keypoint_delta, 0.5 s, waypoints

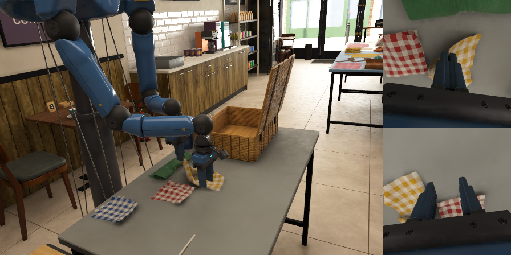R 12 570 965, 0 100 0, -54 0 -84, 39. L -90 558 1159, 8 99 -8, 71 0 71, 2. Base. Camera 1451, -3 34 94, 100 7 0

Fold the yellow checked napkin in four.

R533526555496498503511500504 L500500500504500503497500497 B500500500
